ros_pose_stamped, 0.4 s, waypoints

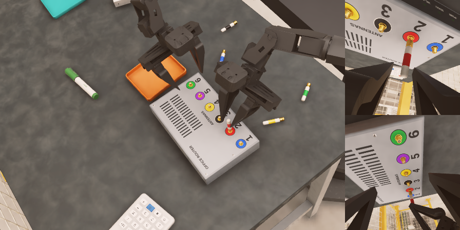R 520 -142 115, -4 53 -85, -100 -7 1, 66. L 509 -6 100, 69 13 -71, -19 98 0, 25. Camera 708 358 916, -11 -48 -87, -83 53 -18
right_pose: {position: {x: 0.5195, y: -0.1422, z: 0.1146}, orientation: {x: -0.702, y: 0.657, z: 0.204, w: 0.184}}
right_gripper: {position: 0.0655}
left_pose: {position: {x: 0.5086, y: -0.0063, z: 0.0999}, orientation: {x: -0.091, y: 0.921, z: 0.035, w: 0.378}}
left_gripper: {position: 0.0251}

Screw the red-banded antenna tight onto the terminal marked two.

right_pose: {position: {x: 0.5195, y: -0.1422, z: 0.1146}, orientation: {x: -0.702, y: 0.656, z: 0.204, w: 0.185}}
left_pose: {position: {x: 0.5087, y: -0.0057, z: 0.1000}, orientation: {x: -0.097, y: 0.920, z: 0.037, w: 0.377}}
left_gripper: {position: 0.0129}
